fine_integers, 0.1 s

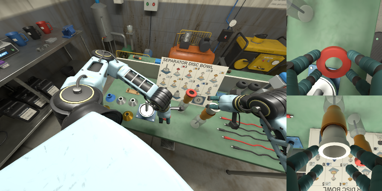R 525 -9 242, 43 32 -85, -60 80 0, 46, tips 19 -31 131, 19 32 132, -19 28 131, -19 -28 131. L 361 140 126, 29 -10 -95, -77 -61 -17, 40, tips 19 28 130, 19 -29 131, -19 -29 131, -19 28 131. Base. Camera 104 54 638, 41 43 -80, 73 -69 0
52463,-874,24191,-8246,24671,2306,4632,1871,-3069,13145,1857,3183,13178,-1857,2772,13076,-1857,-2758,13118,36117,13959,12590,-27393,13649,-4736,4041,1879,2756,13039,1857,-2905,13104,-1857,-2891,13080,-1857,2780,13107,0,0,0

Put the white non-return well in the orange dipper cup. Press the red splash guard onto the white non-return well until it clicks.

52379,-883,22427,-8245,24673,2302,3093,1871,-2839,13119,1857,2729,13106,-1857,2810,13082,-1857,-2723,13125,36147,13982,12575,-27397,13649,-4739,2582,1847,1629,12752,1857,-1111,12616,-1857,-1110,12587,-1857,997,12623,2,-1,0
